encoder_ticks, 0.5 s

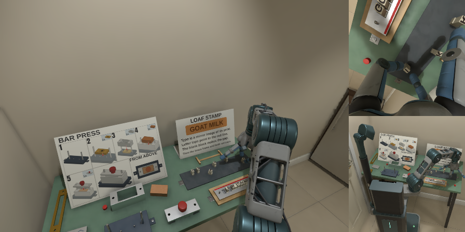R joints 79 -31 36 82 0 63 -28, 394 -502 824, 0 0 -100, 94 -34 0, 27, tips 0 -23 157, 124 0 138, 0 23 158, -124 0 138. Torso joints 481. Base. Camera 19 120 1474, 74 -41 -53, -48 -88 0
2946,1699,2454,2977,2047,2760,1729,27,0,-23,157,124,0,138,0,23,158,-124,0,138,481,0,0,2048

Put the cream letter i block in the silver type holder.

2947,1698,2459,2983,2047,2748,1729,17,0,-18,157,124,0,138,0,17,157,-124,0,138,481,0,0,2048
